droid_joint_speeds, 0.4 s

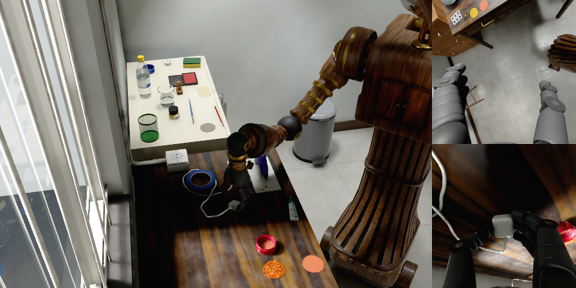R joints 36 19 79 -157 104 86, 658 -366 800, 19 9 -98, -4 100 8, 30, tips 0 -26 145, 23 22 146, 0 23 147, -23 22 146. L joints 35 91 126 -73 94 -122, 421 377 1141, 36 -18 -91, -89 -34 -28, 126, tips 0 76 145, 23 -74 147, 0 -74 147, -23 -74 147. Torso joints 654. Camera 1632 258 1953, -64 -46 -61, -57 82 -2

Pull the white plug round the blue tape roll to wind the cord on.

[0.42, -0.29, -0.72, -0.12, -0.45, 0.29, 0.88, 0.000, 0.000, 0.000, 0.000, 0.002, 0.002, 0.000, -0.003, -0.001, 0.000, 0.000, 0.000, -0.01, 0.01, 0.00, 0.01, -0.01, -0.01, 0.00, 0.000, 0.000, 0.000, 0.000, 0.000, 0.000, 0.000, 0.000, 0.000, 0.000, 0.000, 0.000, -0.001]
